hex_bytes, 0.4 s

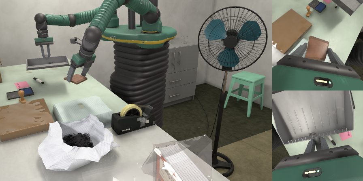R -600 408 1552, 6 99 -15, -93 0 -37, 22. L -302 387 1131, -44 84 31, 58 0 81, 85. Base. Camera 572, 0 38 92, 100 1 0

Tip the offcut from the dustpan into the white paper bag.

7F1805801800800800FFF81780780880080080051084F9367FD
